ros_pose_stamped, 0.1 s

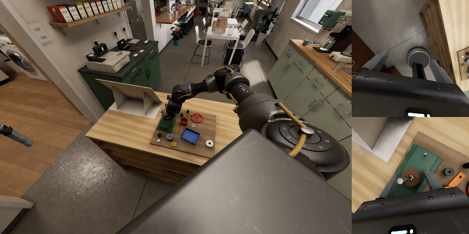R 608 -313 78, 49 -5 -87, -11 -99 0, 68. L 549 315 360, 0 0 -100, 0 -100 0, 110. Head -35 49. Camera 114 -44 712, 54 -37 -76, -57 -82 0
right_pose: {position: {x: 0.6076, y: -0.3134, z: 0.0781}, orientation: {x: 0.965, y: -0.054, z: 0.256, w: 0.014}}
right_gripper: {position: 0.0682}
left_pose: {position: {x: 0.5488, y: 0.3150, z: 0.3601}, orientation: {x: -1.000, y: 0.000, z: 0.000, w: 0.000}}
left_gripper: {position: 0.1100}
head: {pan: -0.603, tilt: 0.863}

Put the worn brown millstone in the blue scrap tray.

right_pose: {position: {x: 0.6069, y: -0.3129, z: 0.0679}, orientation: {x: 0.965, y: -0.053, z: 0.257, w: 0.014}}
left_pose: {position: {x: 0.5487, y: 0.3154, z: 0.3602}, orientation: {x: -1.000, y: 0.000, z: 0.000, w: 0.000}}
